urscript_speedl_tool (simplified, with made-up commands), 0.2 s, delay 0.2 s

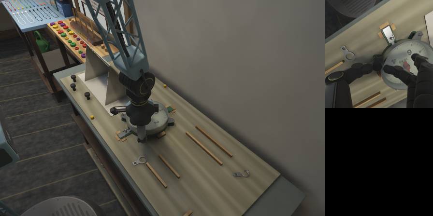R -72 641 544, -1 99 13, -8 -13 99, 25, tips 0 -27 159, 30 96 175, 0 21 161, -30 96 175. Camera 722, 1 69 72, 100 -1 0

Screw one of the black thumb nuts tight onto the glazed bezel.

speedl(in_tool([0.002, -0.005, 0.013, 0.22, 0.01, 0.00]), a=5)
rq_move(206)
set_thumb([0.000, 0.007, 0.000])
set_index([0.000, 0.027, -0.025])
set_middle([0.000, 0.000, 0.000])
set_ring([0.000, 0.049, -0.037])
